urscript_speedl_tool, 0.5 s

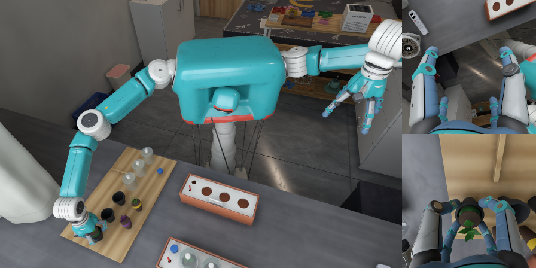R -452 904 339, -1 100 0, 92 1 39, 50, tips 0 -30 124, 32 0 124, 0 33 123, -32 0 124. L 411 465 503, 0 100 0, -100 0 -6, 126, tips 0 73 123, 73 0 123, 0 -73 123, -73 0 123. Base. Camera 967, -3 73 68, 100 4 0

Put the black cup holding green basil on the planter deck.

speedl(in_tool([-0.002, 0.031, -0.122, 0.00, 0.00, -0.04]), a=5) # right
rq_move(187) # right
set_thumb([0.000, 0.014, -0.005]) # right
set_index([-0.019, 0.000, -0.005]) # right
set_middle([0.000, -0.010, -0.004]) # right
set_ring([0.019, 0.000, -0.005]) # right
speedl(in_tool([0.000, 0.000, 0.000, 0.00, 0.00, 0.00]), a=5) # left
rq_move(0) # left
set_thumb([0.000, 0.000, 0.000]) # left
set_index([0.000, 0.000, 0.000]) # left
set_middle([0.000, 0.000, 0.000]) # left
set_ring([0.000, 0.000, 0.000]) # left
set_base([0.000, 0.000, 0.000])
